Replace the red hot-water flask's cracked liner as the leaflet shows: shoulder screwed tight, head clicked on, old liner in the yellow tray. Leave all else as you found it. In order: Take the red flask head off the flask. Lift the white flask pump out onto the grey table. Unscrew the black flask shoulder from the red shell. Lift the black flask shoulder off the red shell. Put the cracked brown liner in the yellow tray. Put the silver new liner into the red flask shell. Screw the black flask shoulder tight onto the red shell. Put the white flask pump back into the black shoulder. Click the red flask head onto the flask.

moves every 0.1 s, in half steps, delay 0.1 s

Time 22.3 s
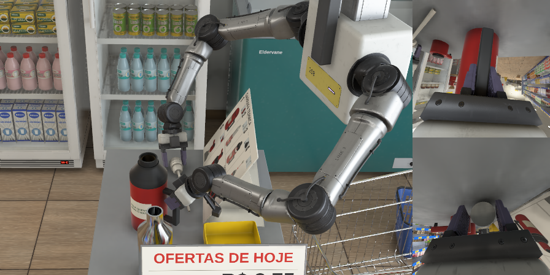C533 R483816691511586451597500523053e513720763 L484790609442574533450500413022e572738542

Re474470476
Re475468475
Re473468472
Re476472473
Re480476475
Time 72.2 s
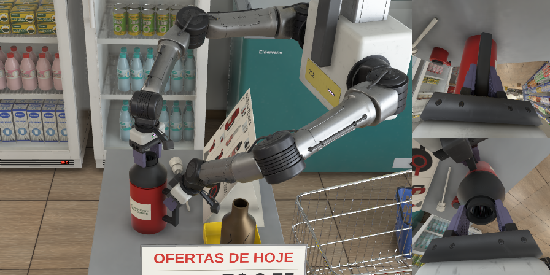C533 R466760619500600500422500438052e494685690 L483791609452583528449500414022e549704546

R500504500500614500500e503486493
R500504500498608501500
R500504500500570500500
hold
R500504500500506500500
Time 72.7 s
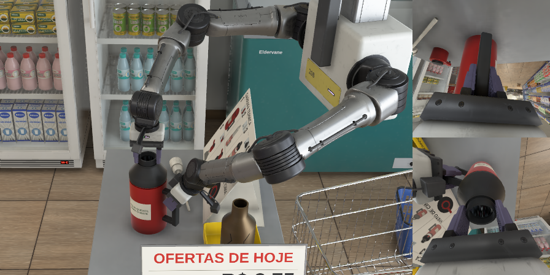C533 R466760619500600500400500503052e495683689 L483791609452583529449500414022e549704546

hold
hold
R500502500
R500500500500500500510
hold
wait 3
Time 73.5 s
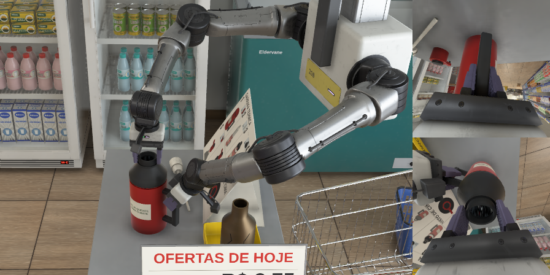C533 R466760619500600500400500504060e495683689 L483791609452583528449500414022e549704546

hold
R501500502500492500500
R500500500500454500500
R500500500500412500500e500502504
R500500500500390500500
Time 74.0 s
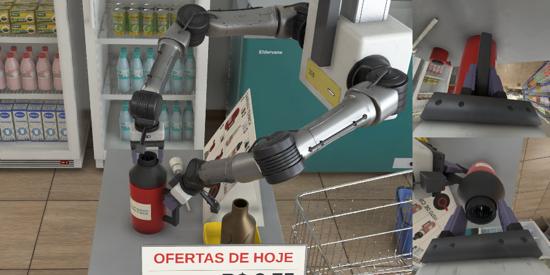C533 R466760619500600500404500474062e494684690 L483791609452583528449500414022e549704546

R500500500500384500500
R501502502500382500500e498512508
R500500500500382500500
R500500500500382500500
R502500499500384500500e498510501
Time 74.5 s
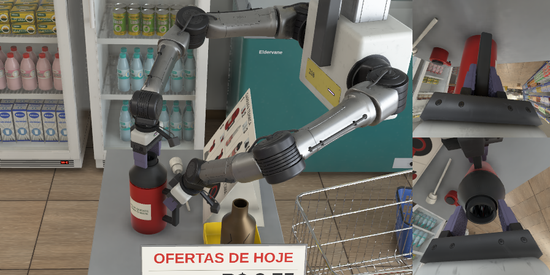C533 R466759619500600500473500404062e494687691 L483791609452583528449500414022e549704546

R500500500500384500500
R500500500500384500500e498506501
R500502500500384500500
R500500500500384500500e500504504
R500500500500382500500
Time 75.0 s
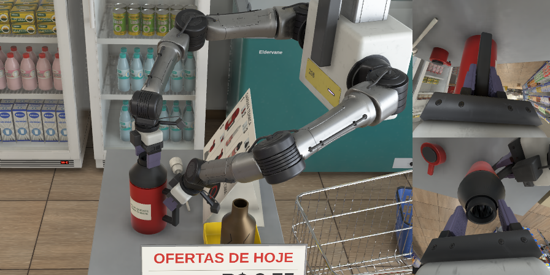C533 R466760619500600500561500421062e494689692 L483791609452583528449500414022e549704546

R500500500500382500500
R501502502500384500500e499504503
R500502500500384500500
R500500500500384500500
R502502499500384500500e499508498
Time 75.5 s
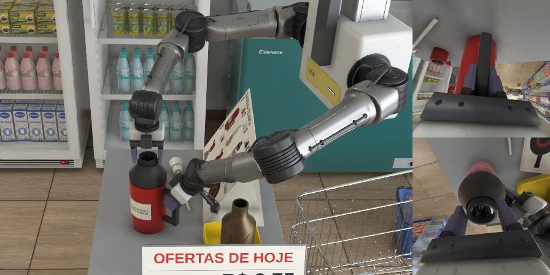C533 R466760619500600500598500522062e494691692 L483791609452583528449500414022e549704546

R500500500501382502500
R500498500501382502500
R501498502500384500500e499500503
R500500500500384500500
R499500498500384500500
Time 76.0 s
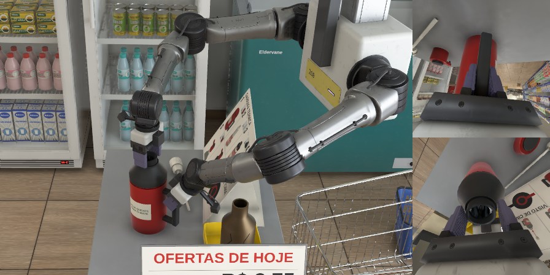C533 R466759619500600500540500592062e494692693 L483791609452583528449500414022e549704546

R502502499500384500500e499508498
R501502502500384500500
R500500500500384500500e500500500
R500500500500382500500
R500500500500390500500
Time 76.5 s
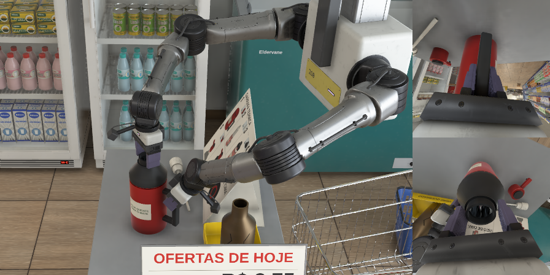C533 R466759619500600500442500582062e494693693 L483791609452583528449500414022e549704546

R501502502500428500500
R500500500500472500500
hold
R500500500500500500460
R500500500500500500460
R500500500500500500460
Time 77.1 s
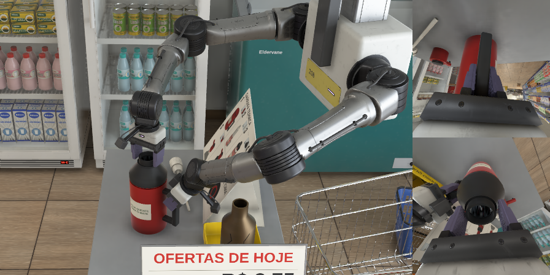C533 R466760619500600500414500550062e494694693 L483791609452583528449500414022e549704546

hold
R500500500500502500460
R500500500500502500460
R498500501500508500490
R498500501500546500490e500494500
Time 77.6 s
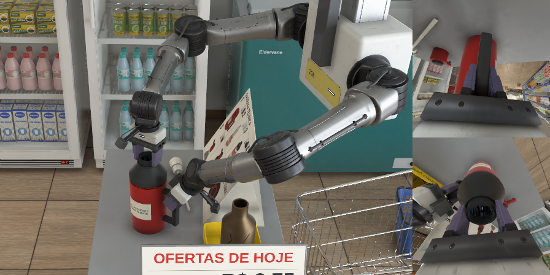C533 R466760619500600500415500552052e494694693 L483791609452583528449500414022e549704546

R498500501500588500490
R500500500500612500500e500494496
R500500500500618500500
R500500500500618500500e500494496
R500500500500616500500
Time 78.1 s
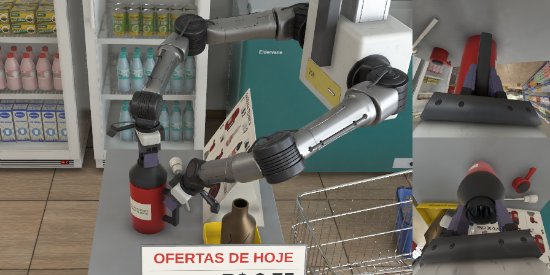C533 R466760619500600500489500599052e494693693 L483791609452583528449500414022e549704546

R500500500500616500500e500492496
R498500501500618500500
R498500501500618500500
R500500500500618500500e501494502
R500500500500616500500
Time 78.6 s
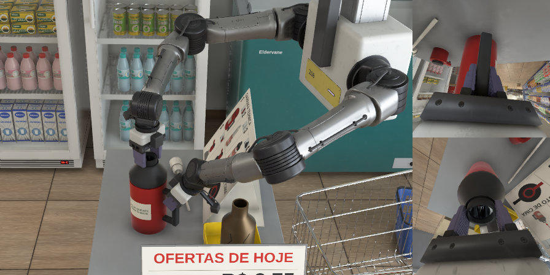C533 R466760619500600500573500569052e494692693 L483791609452583528449500414022e549704546

R500500500500618500500e501490497
R498500501500616500500
R498500501500618500500
R500500500500616500500e501492497 Le498500501
R500500500500618500500
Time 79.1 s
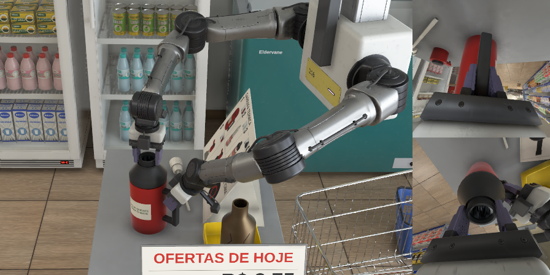C533 R466760619500600500596500472052e494691692 L483791609452583528449500414022e549704546

R498500501500618500500
R498500501500618500500e499490498
R498500501500616500500
R500500500500616500500
R500502500500618500500e499492498
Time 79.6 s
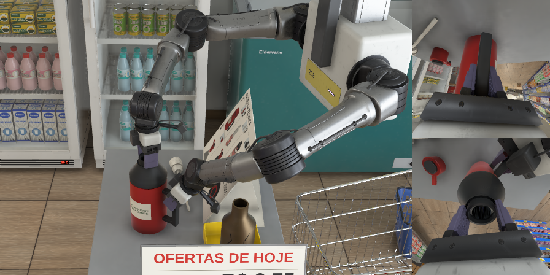C533 R466760619500600500516500401052e494688691 L483791609452583528449500414022e549704546

R498502501500618500500
R498502501500616500500e501488494 Le500500500
R500502500500618500500
R500502500500616500500
R500502500500616500500e502488496
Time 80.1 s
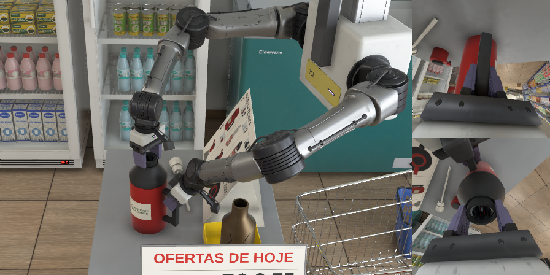C533 R466760619500600500423500436052e494686690 L483791609452583528449500414022e549704546

R500502500500618500500
R500502500500610500500
R500502500500570500500
R498500501500528500500
hold
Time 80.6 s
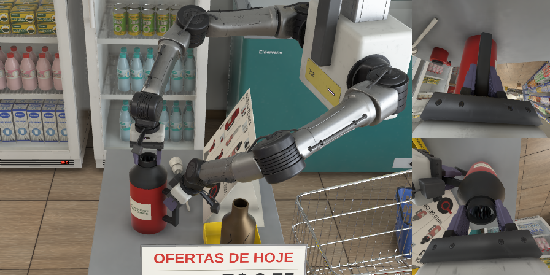C533 R466761619500600500400500503052e494684690 L483791609452583528449500414022e549704546

hold
R500500500500500500510
hold
hold
hold
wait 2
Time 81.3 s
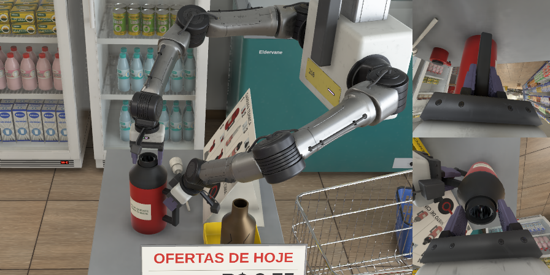C533 R466760619500600500400500504062e494684690 L483791609452583528449500414022e549704546

R500500500500494500500
R500500500500460500500e501498502
R500502500500422500500
R500500500500400500500
R501500502500396500500e499506506
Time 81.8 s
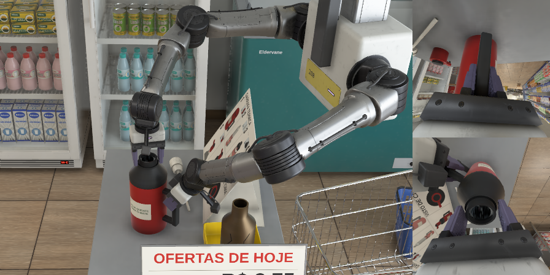C533 R466761619500600500405500469062e494685690 L483791609452583528449500414022e549704546

R501500502500394500500
R502500499500394500500
R500502500500396500500e499508503
R500500500500396500500
R500500500501396502500
